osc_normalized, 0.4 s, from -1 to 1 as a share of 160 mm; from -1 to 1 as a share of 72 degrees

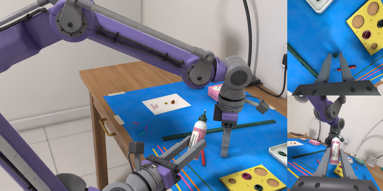R 547 267 882, 41 90 12, 87 -43 23, 29. L 602 432 764, 0 -1 -100, 15 -99 0, 24. Camera 670 -362 1339, -33 82 -47, 93 37 0

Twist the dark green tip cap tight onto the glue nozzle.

[0.000, 0.000, 0.000, 0.000, 0.000, 0.000, 0.40, 0.000, 0.000, 0.000, 0.000, 0.000, 0.000, 0.59]
